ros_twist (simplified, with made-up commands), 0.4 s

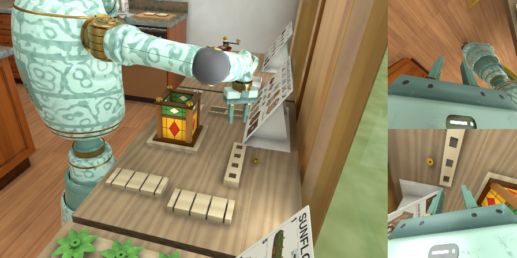R 447 -382 955, -1 1 -100, -92 39 1, 42. L 301 406 1042, 2 0 -100, -16 -99 -1, 42. Base. Camera -228 -1060 1468, 50 70 -51, 82 -57 3

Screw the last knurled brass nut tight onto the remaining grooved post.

right_twist: {linear: {x: 0.064, y: -0.077, z: -0.183}, angular: {x: 0.00, y: 0.00, z: 1.19}}
right_gripper: {position: 0.042}
left_twist: {linear: {x: 0.000, y: 0.000, z: 0.000}, angular: {x: 0.00, y: 0.00, z: 0.00}}
left_gripper: {position: 0.042}
cmd_vel: {linear: {x: 0.000, y: 0.000}, angular: {z: 0.000}}
